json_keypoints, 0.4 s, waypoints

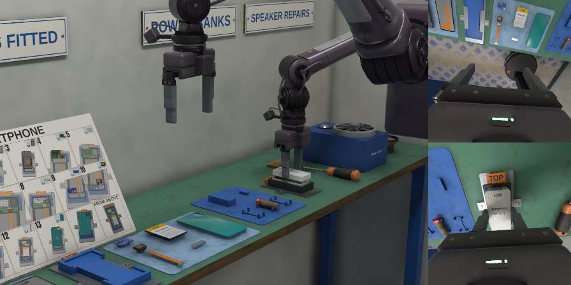R 498 -197 51, 0 0 -100, -10 -99 0, 48. L 426 381 327, 0 0 -100, 0 -100 0, 110. Base. Camera -376 1479 614, 54 -80 -25, -83 -56 1
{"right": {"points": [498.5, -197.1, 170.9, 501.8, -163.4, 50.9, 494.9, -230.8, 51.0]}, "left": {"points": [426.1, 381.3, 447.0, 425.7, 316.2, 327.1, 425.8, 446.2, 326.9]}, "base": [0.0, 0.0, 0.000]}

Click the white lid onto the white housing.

{"right": {"points": [499.1, -196.7, 166.2, 502.3, -167.8, 46.3, 496.4, -225.3, 46.2]}, "left": {"points": [425.1, 381.1, 447.4, 424.9, 316.1, 327.4, 425.0, 446.1, 327.4]}, "base": [-0.4, -0.6, 0.000]}
